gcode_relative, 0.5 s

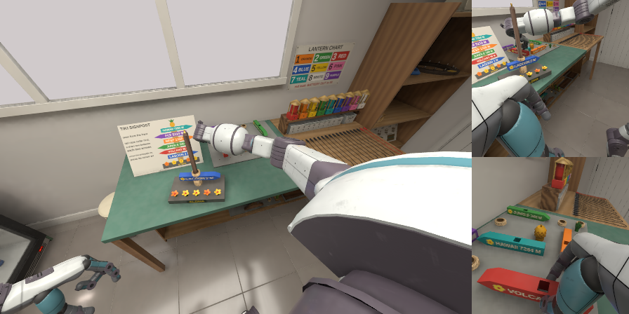R 796 -492 71, 33 -16 -93, -42 -91 1, 11, tips 21 35 153, 25 79 155, 8 54 84. L 390 199 190, -44 -23 -87, -47 88 1, 35, tips 21 -20 153, 21 -96 154, 9 -55 93. Base. Head -39 44. Camera 121 -52 750, 56 -45 -70, -63 -77 0

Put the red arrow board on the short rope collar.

T1 G91 G1 X0.8 Y0.0 Z112.3 A0.0 B0.0 C11.7 S0.0
T1 M100 (thumb) 0.1 1.0 -0.9
T1 M100 (middle) 0.0 1.1 -3.8
T2 G91 G1 X0.0 Y0.0 Z0.0 A0.0 B0.0 C0.0 S35.3
